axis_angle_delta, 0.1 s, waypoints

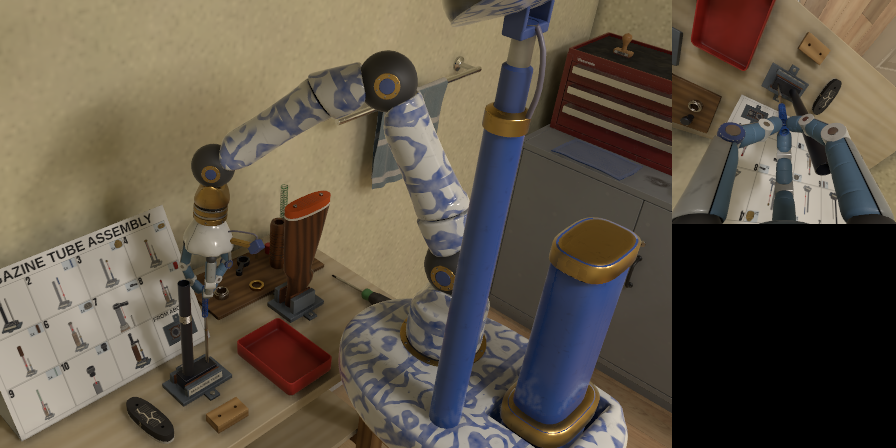R 413 275 226, 0 10 -100, -1 100 10, 7, tips 0 -11 145, 10 6 145, -10 6 146. Base. Camera -488 926 1095, 56 -62 -54, -71 -70 7

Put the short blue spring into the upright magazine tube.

position: 0.0 -0.3 -5.3; rotation: 1.00 0.00 0.00 20.4; gripper: 0.0; thumb: 0.0 0.5 -0.2; index: -0.7 -0.4 -0.4; middle: 0.8 -0.5 -0.4
base: 0.0 0.0 0.0
